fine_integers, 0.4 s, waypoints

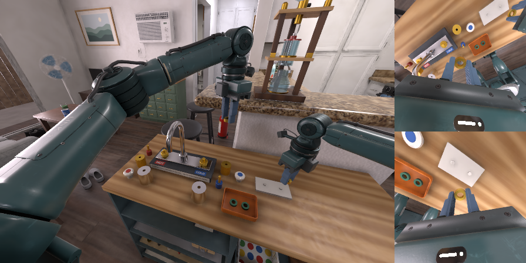R 526 -167 107, 0 1 -100, 71 -71 -1, 25. L 541 63 301, -1 -1 -100, -71 -71 1, 26. Base. Camera 115 28 495, 81 27 -51, 32 -95 0
52570,-16673,10746,-28962,-11973,-55,2530,54129,6261,30141,28930,-12003,-61,2555,0,0,0

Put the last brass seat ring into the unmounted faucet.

52573,-16670,10759,-28963,-11973,-57,0,54128,6259,30150,28927,-12004,-59,0,-317,6745,-19
